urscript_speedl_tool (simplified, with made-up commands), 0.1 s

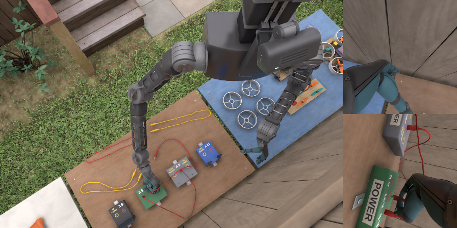R -145 1458 -33, -29 43 -85, 94 -1 -33, 0, tips 18 35 106, 19 56 108, 7 45 63, -10 43 55. L 398 1356 157, -57 78 -26, -79 -44 42, 96, tips 15 12 123, 21 -106 124, 4 -106 125, -13 -107 122. Base. Camera 1530, -2 96 28, 100 2 0

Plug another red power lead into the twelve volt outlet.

right: speedl(in_tool([0.010, -0.006, 0.002, -0.01, -0.04, 0.01]), a=5)
right: rq_move(255)
right: set_thumb([0.000, 0.000, 0.000])
right: set_index([0.000, 0.000, 0.000])
right: set_middle([0.000, 0.000, 0.000])
right: set_ring([0.000, 0.000, 0.000])
left: speedl(in_tool([0.000, 0.000, 0.000, 0.00, 0.00, 0.00]), a=5)
left: rq_move(0)
left: set_thumb([0.000, 0.000, 0.000])
left: set_index([0.000, 0.000, 0.000])
left: set_middle([0.000, 0.000, 0.000])
left: set_ring([0.000, 0.000, 0.000])
set_base([0.000, 0.000, 0.00])
